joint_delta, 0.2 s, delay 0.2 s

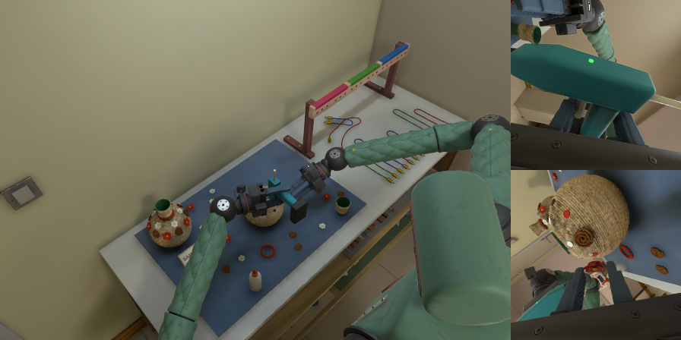R joints 54 70 -81 112 -36 32 -156, 656 -245 923, 18 90 -39, -44 -28 -85, 31. L joints 44 26 -58 106 131 -56 20, 601 -150 1062, -44 -90 0, 3 -2 100, 46. Torso joints 756. Base. Camera 53 427 2083, 51 -42 -75, -67 -74 -4

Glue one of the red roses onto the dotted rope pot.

R500490495504489487511499 L500500500500501500500499 B500500500
